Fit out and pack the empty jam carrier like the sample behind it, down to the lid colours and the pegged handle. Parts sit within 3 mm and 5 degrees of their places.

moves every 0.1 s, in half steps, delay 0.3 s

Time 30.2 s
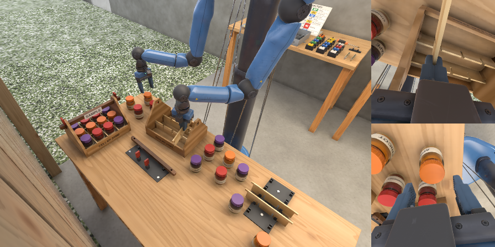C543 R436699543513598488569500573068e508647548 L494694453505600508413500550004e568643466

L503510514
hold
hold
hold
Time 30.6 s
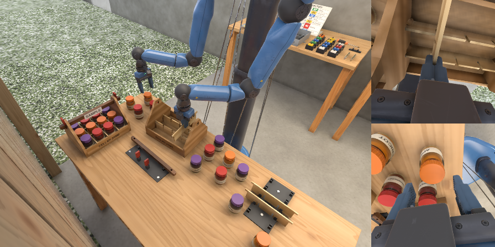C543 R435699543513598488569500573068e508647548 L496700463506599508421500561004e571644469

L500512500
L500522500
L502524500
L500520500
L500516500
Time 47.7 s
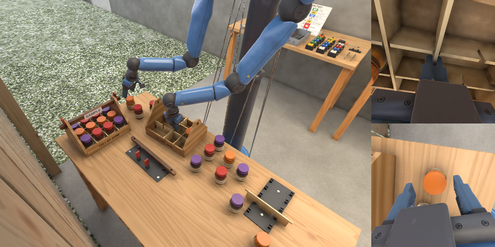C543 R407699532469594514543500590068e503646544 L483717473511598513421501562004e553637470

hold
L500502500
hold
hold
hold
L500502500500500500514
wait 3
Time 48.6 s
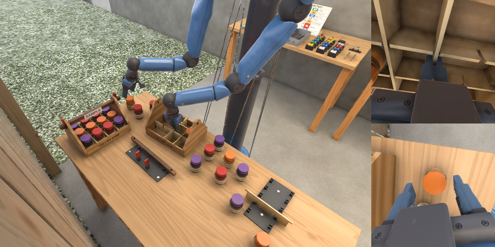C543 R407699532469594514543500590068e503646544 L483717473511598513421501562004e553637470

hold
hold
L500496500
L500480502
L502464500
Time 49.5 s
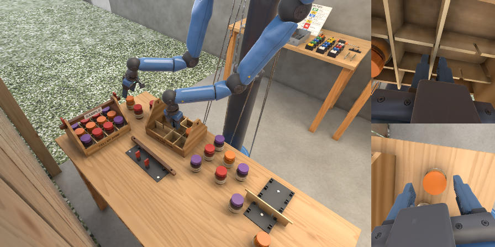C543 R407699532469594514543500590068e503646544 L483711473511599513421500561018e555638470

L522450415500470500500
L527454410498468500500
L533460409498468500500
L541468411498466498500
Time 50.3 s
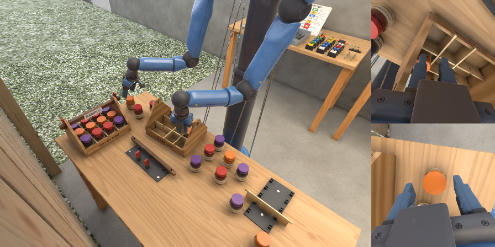C543 R407699532469594514543500590068e503646544 L494691440504599515403500524024e565642461

L575508424498468498500
L576514428500470500500
L579518431500470500500
L579520433500470498500
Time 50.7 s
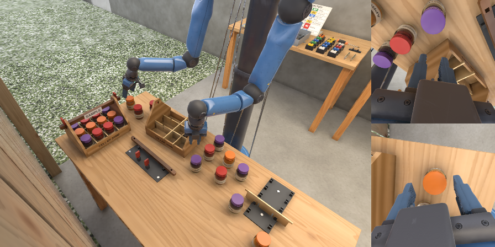C543 R407699532469594514543500590068e503646544 L508689422500599516400500499024e572644458

L580522435500470498500
L582524435500472500500
L582524435498472500500
L582522435498470498500
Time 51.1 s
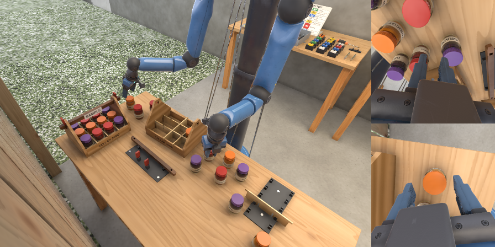C543 R407699532469594514543500590068e503646544 L526692406496599516403500476024e580645457

L580522435500468498500
L579522433500468500500
L579524433500470500500
L577522433500472500500
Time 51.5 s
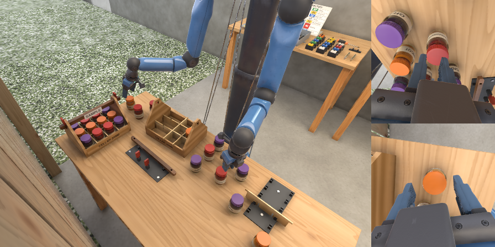C543 R407699532469594514543500590068e503646544 L544697392492599515411500454024e585645455

L567518442500474498500
L553516453500478498500
L536512469500486500500
L521506483498492500500
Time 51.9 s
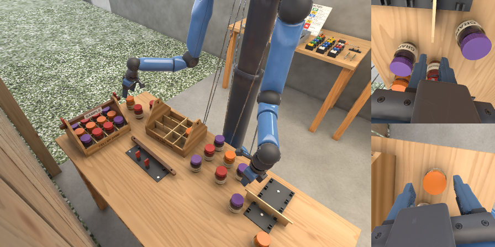C543 R407699532469594514543500590068e503646544 L562701377488598514424500435024e588644448

hold
L500502500
hold
hold
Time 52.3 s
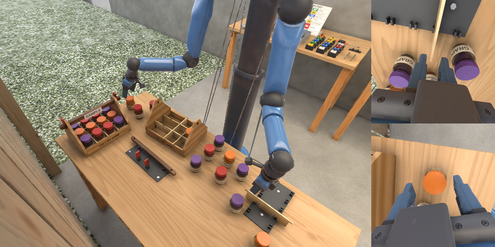C543 R408699532469594514543500590068e503646544 L569703371487598512431500428024e590643443

L511508487
L525516476
L537522465
L546528457
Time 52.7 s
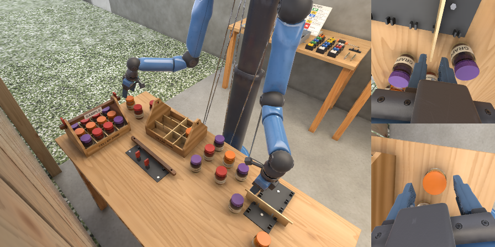C543 R407699532469594514543500590068e503646544 L569703371487598512431500428024e589643443

L542530460
L532532470
L520536481
L510538492
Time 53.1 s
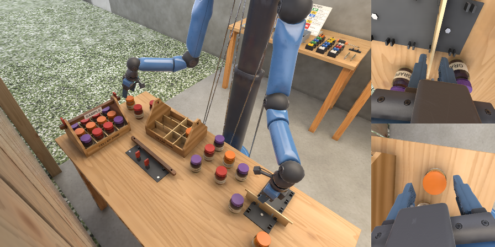C543 R407699532469594514543500590068e503646544 L577708363487598512431500428024e591640436

L503530497
L500520500
L500510498
hold
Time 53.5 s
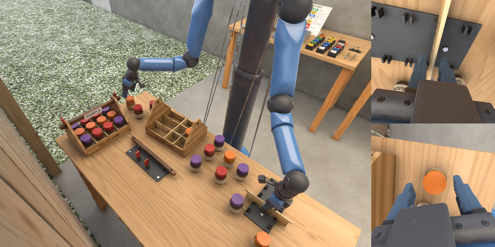C543 R407699532469594514543500590068e503646544 L581716360487598512431500428024e592637430

L500502500
L500502502500500500476
hold
L500502500
hold
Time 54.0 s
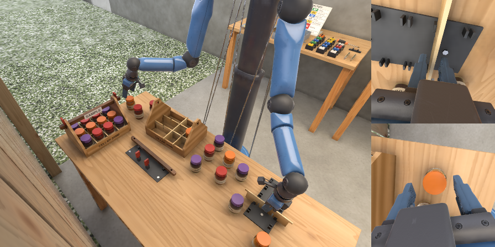C543 R407699532469594514543500590068e503646544 L581718359488598512431500428024e592636429

hold
hold
L500500500
L500486500
L498468500
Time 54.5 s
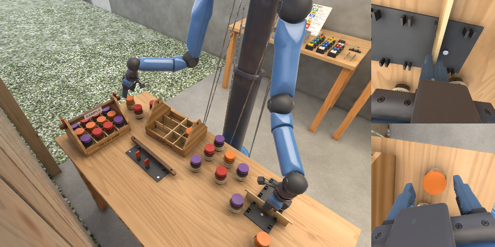C543 R407699532469594514543500590068e503646544 L581718359488599512431500428004e592636429

L493454504
L483446508500504500500
L463444519502508500500
L441446530502512502500
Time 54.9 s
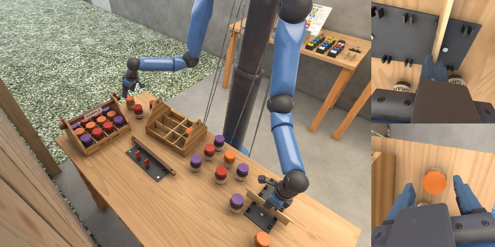C543 R407699532469594514543500590068e503646544 L581714359488599512431500428004e592637430

L423454540502516502500
L414458544502518502500
L410464549502518502500
L409470551503520503500
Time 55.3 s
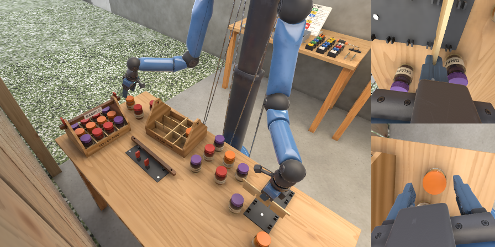C543 R408699532469594514543500590068e503646544 L573701363488598513427500432004e590639435

L409476553505520503500
L409478553505520503500
L409480553502522502500
L410482555502522502500
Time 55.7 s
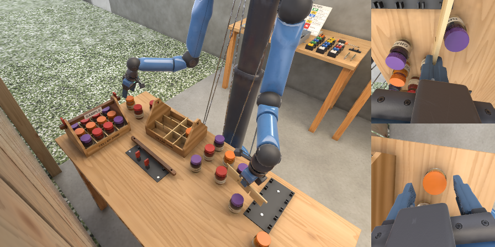C543 R407699532469594514543500590068e503646544 L553693374489598516418500443004e584641441

L411484559502522502500
L413486560502524502500
L416488564502524502500
L417492568502524502500
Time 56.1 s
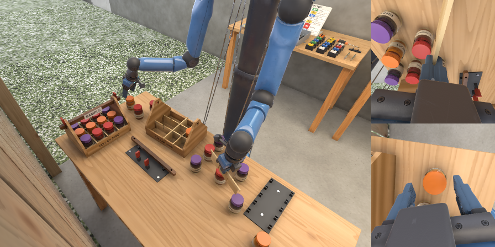C543 R407699532469594514543500590068e503646544 L533688386492598519410501457004e578641443

L419496569502524502500
L422496573504526501500
L427500578502526502500
L432504581502526502500
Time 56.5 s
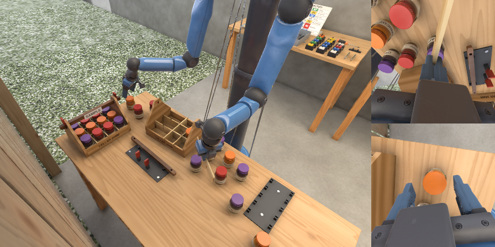C543 R407699532469594514543500590068e503646544 L514685400495597522403501475004e570640446

L435508586502528502500
L442510589502530502500
L447514592502530502500
L451518593502528500500
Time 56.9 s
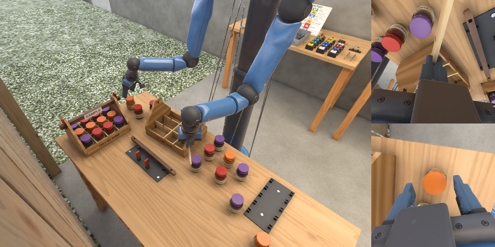C543 R407699532469594514543500590068e503646544 L497685418500597524400501495004e562638450

L457522594500528500500
L462524597500530502500
L465524598502530502500
L469526597502530500500
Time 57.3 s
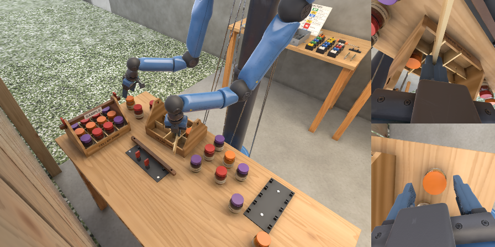C543 R407699532469594514543500590068e503646544 L485687438505597525402501518004e555637455

L469528597500530500500
L469528597500530502500
L474526586502526500500
L479522570502522500500
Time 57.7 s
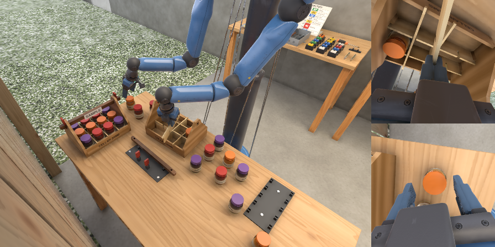C543 R407699532469594514543500590068e503646544 L477693460511597523409501540004e549635463

L485516551502516500500
L491510531502508500500
L497506513502504502500
hold
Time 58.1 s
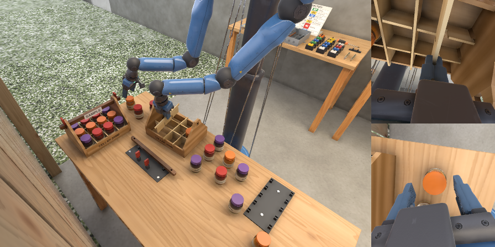C543 R407699532469594514543500590068e503646544 L471698479516596521419501558004e541630470

L502502498500500500500
hold
L498502500
L498512500
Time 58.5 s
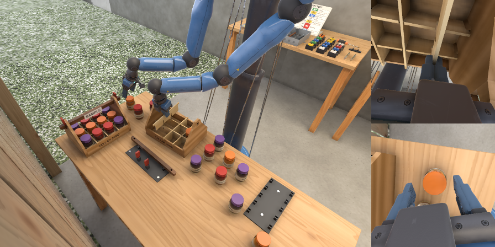C543 R407699532469594514543500590068e503646544 L470700483517596521422500562004e539628472

L500520500
L502522500
L500518500
L500516500
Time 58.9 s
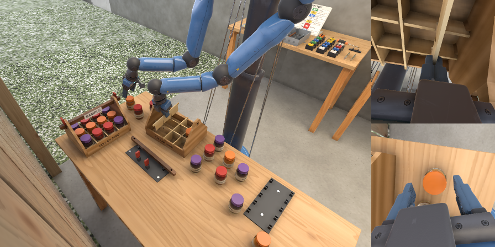C543 R407699532469594514543500590068e503646544 L470700483517596521421500562004e538628472

L500512500
L500510500
L498510498498500500500
L497510497497500503500
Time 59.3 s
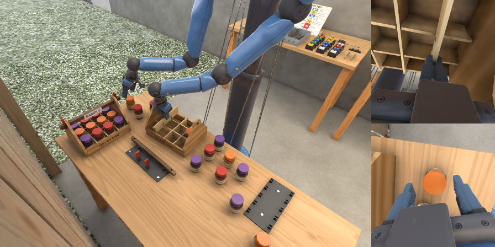C543 R407699532469594514543500590068e503646544 L470704483517596521422500562004e537627472

L500508498497500503500
L500508498497500503500
L500508500495498505500
L500510500495498505500
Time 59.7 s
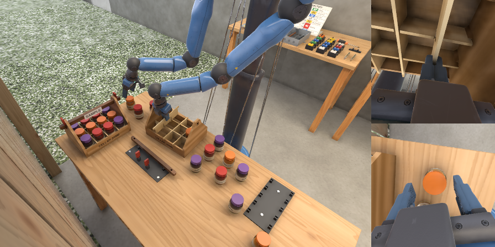C543 R407699532469594514543500590068e503646544 L470706483517597520422501562004e536626472

L500510500495500503500
L500510500495500503500
L500512500495500503500
L500514500497500503500
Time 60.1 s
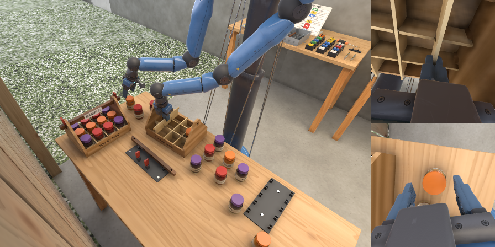C543 R407699532469594514543500590068e503646544 L470708483513598517421500561004e539628473

L500514500
L500514500
L502514500
L502518500
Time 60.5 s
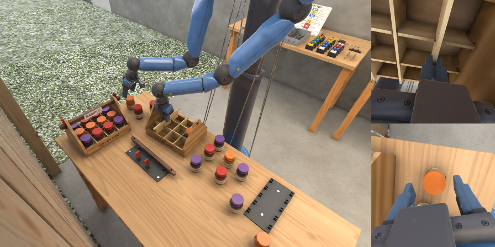C543 R408699532469594514543500590068e503646544 L470710484511598513421501562004e540629474

R500504500 L500522500
R500518500 L500524500
R498536500 L500524500
R500544502 L500516500
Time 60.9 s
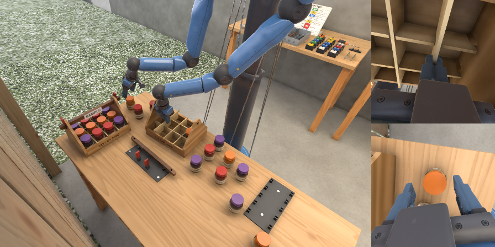C543 R407699532469594514543500590068e503646544 L470713483511598513421500562004e539629474

R500544502500500502491
R500534500 L500504502
R502522500500500500500
R500512500
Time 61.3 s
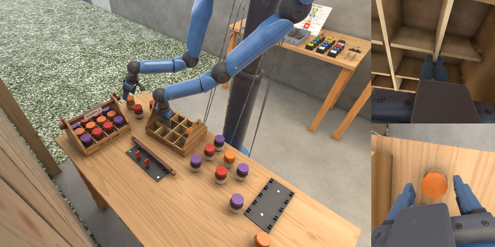C543 R407705532469594514543500590068e503646544 L470717484511598514421501562004e536626474

L500504500
R500502500
R500502500500500500479
hold
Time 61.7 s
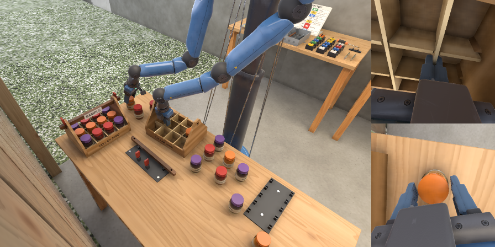C543 R407710532469594515543500590059e502646544 L470717484511598513421500562004e536626474

R500502500
hold
hold
hold
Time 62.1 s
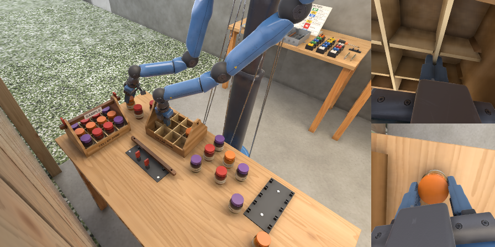C543 R407710532469594515543500590049e502646544 L470717484511598513421501562004e536626474

hold
hold
R500502498
hold
hold
L502504500500500500514
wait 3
L500504500
hold
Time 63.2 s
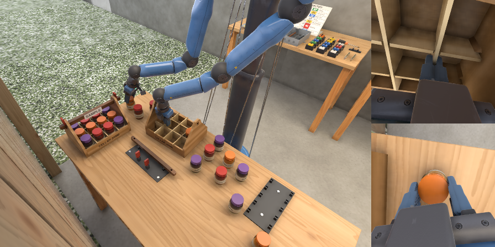C543 R407710532469594515543500590049e502646544 L470717484511598513421500562004e536626474

R500492500 L498492500
R502476500 L500474500
R506460499 L503462497
R516448497 L506460490
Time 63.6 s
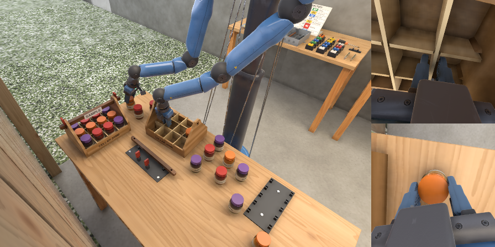C543 R407710532469594515543500590049e502646544 L470717484511598513421501562018e536626474

R534442495 L510464471502498500500
R552442493 L518468443503498497500
R570446491500500498500 L527472420505496497540
R583450486499502496500 L532476407505494497540
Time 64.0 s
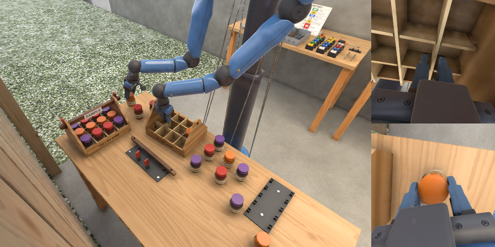C543 R410701532469594514543500590049e504646544 L471709482511598513421500561018e541630473

R593456483 L533478402505494495540
R598462482499500496500 L533480402503496495540
R600468480 L538482403503496497539
R600470478497500497500 L540484403505494497500
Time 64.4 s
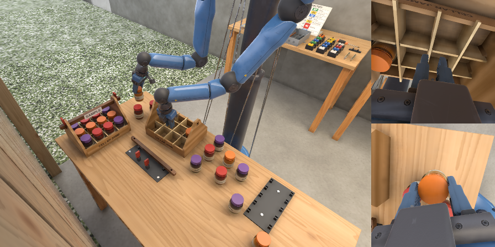C543 R426689529470594514543500590049e515647547 L476702464513598518419500558022e547634466

R601474473497498495500 L544486404505492497500
R599476468497498495500 L551490407503492497500
R596480462499498494500 L560498413503492495500
R590484455498498492500 L571506423503490495500
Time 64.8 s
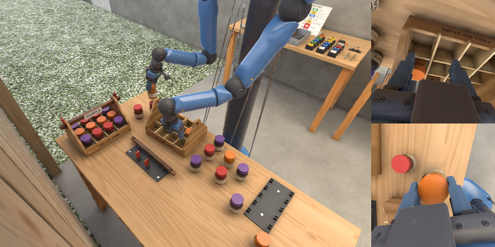C543 R448681524473595513543500590049e529646554 L485698442514596522416500555068e551635458

R575492450496496493500 L571510433505488497500
R554498449497496495500 L563510441505488497500
R536506449 L547508455503492497500
R516512445500498500500 L533506472503496497500
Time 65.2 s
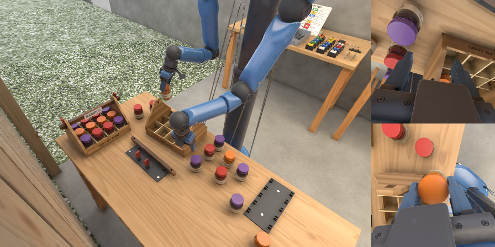C543 R468676515477597511541500591049e534644564 L499698423515595527412500548068e557636450

R497520441501498504500 L517504484502498498500
R479528433502500508500 L505502493500498498500
R468532431504500509500
R464532438504500509500
